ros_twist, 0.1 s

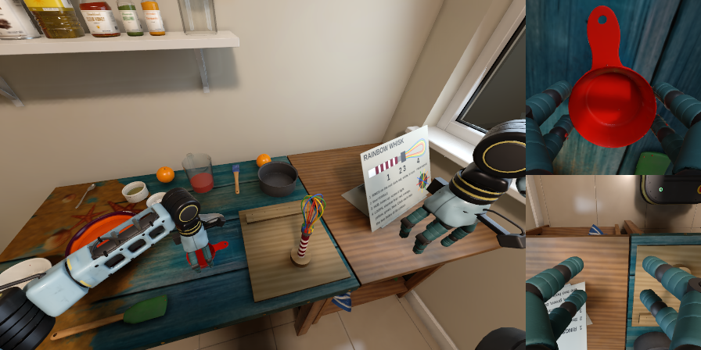R 285 -408 1020, 0 0 -100, -1 100 0, 53, tips 19 -35 131, 19 35 131, -19 35 131, -19 -35 131. L 474 95 818, 0 -1 -100, -98 -21 0, 74, tips 19 44 131, 19 -46 131, -19 -47 131, -19 44 131. Base. Camera 136 -21 1389, 74 -17 -65, -22 -97 0

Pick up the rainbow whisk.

right_twist: {linear: {x: 0.000, y: 0.000, z: 0.000}, angular: {x: 0.00, y: 0.00, z: 0.00}}
right_gripper: {position: 0.054}
right_thumb: {thumb_x: 0.000, thumb_y: 0.000, thumb_z: 0.000}
right_index: {index_x: 0.000, index_y: 0.000, index_z: 0.000}
right_middle: {middle_x: 0.000, middle_y: 0.000, middle_z: 0.000}
right_ring: {ring_x: 0.000, ring_y: 0.000, ring_z: 0.000}
left_twist: {linear: {x: -0.017, y: -0.044, z: 0.221}, angular: {x: -0.72, y: -0.05, z: -0.31}}
left_gripper: {position: 0.085}
left_thumb: {thumb_x: 0.000, thumb_y: -0.015, thumb_z: 0.001}
left_index: {index_x: 0.000, index_y: 0.012, index_z: 0.001}
left_middle: {middle_x: 0.000, middle_y: 0.027, middle_z: 0.001}
left_ring: {ring_x: 0.000, ring_y: -0.011, ring_z: 0.001}
cmd_vel: {linear: {x: 0.000, y: 0.000}, angular: {z: 0.00}}
